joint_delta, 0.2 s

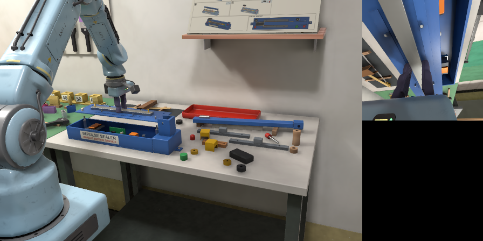R joints -12 44 6 94 -19 49 -83, 597 148 100, 0 0 -100, -100 0 0, 22. Torso joints 528. Base. Camera -286 -529 454, 84 41 -35, 42 -90 -5

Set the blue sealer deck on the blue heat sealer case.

R501499500508501493502491 B500500500
